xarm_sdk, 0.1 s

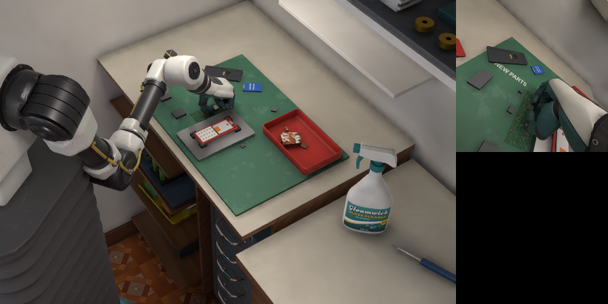R 537 -284 900, 0 0 -100, 81 -59 -1, 9, tips 17 30 106, 18 64 108, 6 43 74, -10 40 66, -21 39 60. Base. Camera -716 -800 2172, 64 25 -73, 35 -94 -1
arm.set_servo_cartesian([536.7, -283.8, 900.1, -179.7, 0.0, 53.7])
arm.set_gripper_position(78)
arm.move_thumb(17.2, 29.9, 106.0)
arm.move_index(18.0, 64.0, 108.0)
arm.move_middle(6.3, 43.4, 74.0)
arm.move_ring(-9.9, 40.3, 66.2)
arm.move_little(-21.3, 39.0, 59.6)
base.move(0.0, 0.0, 0.0)

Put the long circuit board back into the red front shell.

arm.set_servo_cartesian([537.0, -283.8, 896.5, -179.8, 0.0, 53.7])
arm.move_thumb(17.2, 30.3, 105.5)
arm.move_index(17.5, 64.1, 107.9)
arm.move_middle(5.7, 43.8, 73.8)
arm.move_ring(-10.3, 40.0, 65.9)
arm.move_little(-21.1, 39.1, 59.7)
base.move(-0.1, -0.1, 0.0)
